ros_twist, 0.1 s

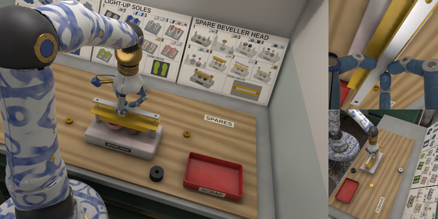R 433 -37 147, 0 0 -100, 100 0 0, 16, tips 0 -20 132, 10 10 129, -10 10 129. Base. Camera -146 -237 721, 73 10 -67, 25 -96 13

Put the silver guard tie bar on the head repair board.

twist: {linear: {x: 0.000, y: 0.000, z: 0.000}, angular: {x: 0.00, y: 0.00, z: 0.00}}
gripper: {position: 0.001}
thumb: {thumb_x: 0.000, thumb_y: 0.000, thumb_z: 0.000}
index: {index_x: 0.000, index_y: 0.000, index_z: 0.000}
middle: {middle_x: 0.000, middle_y: 0.000, middle_z: 0.000}
cmd_vel: {linear: {x: 0.000, y: 0.000}, angular: {z: 0.00}}
